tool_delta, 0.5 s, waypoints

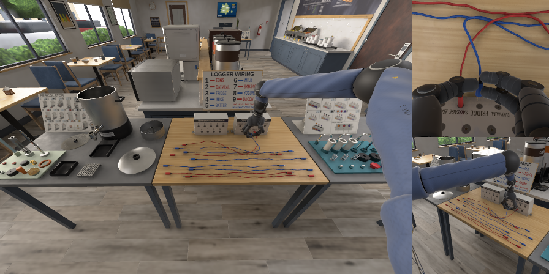R 325 654 793, 0 100 5, -100 0 0, 2, tips 0 -14 159, 15 9 160, -15 12 161. Base. Camera 711, 0 64 77, 100 0 0

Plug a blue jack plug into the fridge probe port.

R473502523500499499498t500515490i500488493m500487493
